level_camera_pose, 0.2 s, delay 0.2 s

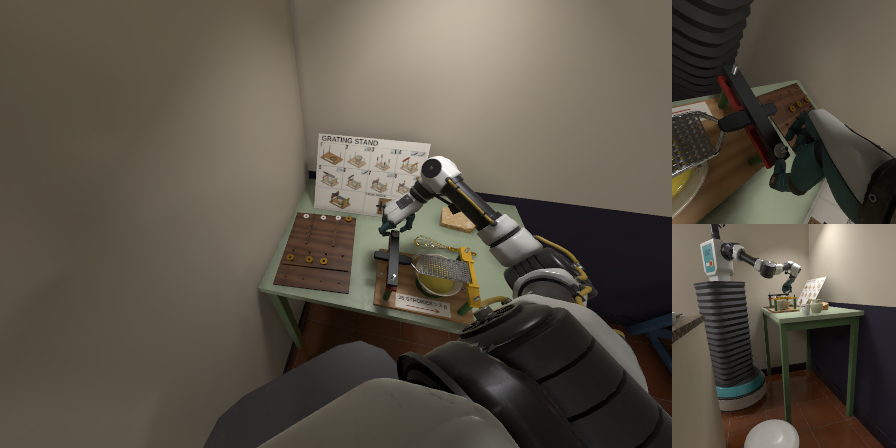R 182 551 442, 1 100 0, -95 1 -30, 19, tips 17 23 106, 17 70 108, 7 44 74, -10 42 64, -22 40 58. Base. Head -26 49. Camera 1548, 0 75 66, 100 0 0
R545638360501600500405501470019t500500500i500500500m500500500r500500500l500500500 B500500500 E500500

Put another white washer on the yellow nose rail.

R538633366500600500401500486019i500501500m500500499r500498502l501499501
